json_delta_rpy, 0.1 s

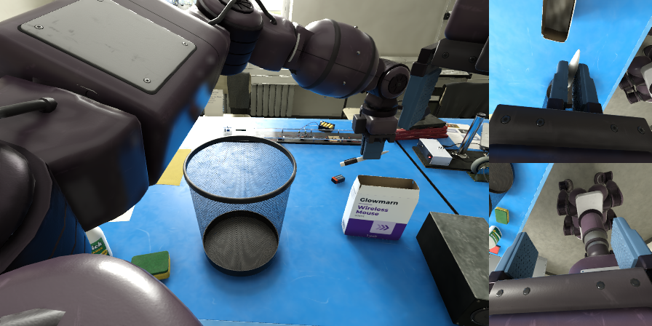R 451 85 529, 0 0 -100, 0 -100 0, 94. L 747 267 297, 5 -8 -100, -74 -68 2, 10. Camera 161 66 637, 55 61 -57, 74 -67 0

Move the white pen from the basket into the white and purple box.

{"left": {"position": {"x": 16.1, "y": -11.2, "z": -7.3}, "rotation": {"roll": -1.3, "pitch": -1.3, "yaw": -0.9}, "grip": 0.00}}
